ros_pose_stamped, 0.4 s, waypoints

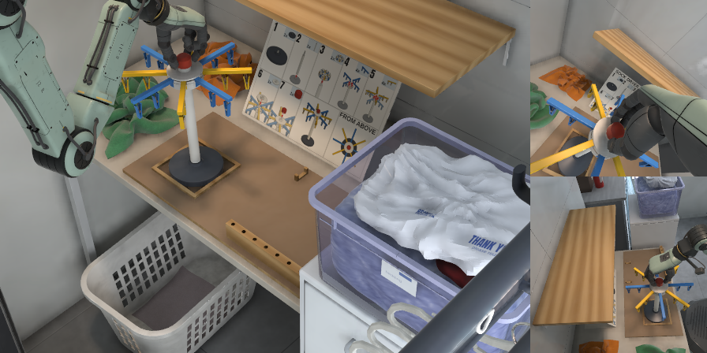R 475 270 354, 0 0 -100, 95 31 0, 29, tips 18 29 149, 32 76 151, 8 79 150, -14 49 76. Camera 22 -1264 1437, 28 68 -68, 91 -41 -3
pose: {position: {x: 0.4745, y: 0.2698, z: 0.3535}, orientation: {x: -0.585, y: -0.811, z: 0.000, w: 0.001}}
gripper: {position: 0.0294}
thumb: {thumb_x: 0.0177, thumb_y: 0.0292, thumb_z: 0.1489}
index: {index_x: 0.0319, index_y: 0.0761, index_z: 0.1508}
middle: {middle_x: 0.0078, middle_y: 0.0793, middle_z: 0.1501}
ring: {ring_x: -0.0138, ring_y: 0.0486, ring_z: 0.0760}

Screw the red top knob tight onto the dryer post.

pose: {position: {x: 0.4741, y: 0.2686, z: 0.3535}, orientation: {x: -0.588, y: -0.809, z: -0.001, w: 0.001}}
gripper: {position: 0.0390}
thumb: {thumb_x: 0.0184, thumb_y: 0.0235, thumb_z: 0.1488}
index: {index_x: 0.0315, index_y: 0.0839, index_z: 0.1503}
middle: {middle_x: 0.0078, middle_y: 0.0855, middle_z: 0.1496}
ring: {ring_x: -0.0138, ring_y: 0.0487, ring_z: 0.0773}
